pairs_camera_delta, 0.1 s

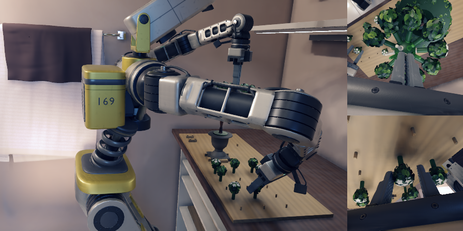R 254 219 910, -42 66 62, -76 11 -63, 42. L 233 -128 1103, -5 97 24, 50 -18 85, 4. Base. Camera 1255, 6 -97 -25

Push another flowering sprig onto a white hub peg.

R: position x=+0 y=+1 z=+0 rotation rx=+0.1 ry=+0.1 rz=-0.2 | L: position x=+0 y=-1 z=+0 grip=-4 | base forward=+0 left=+0 turn_left=+0.0
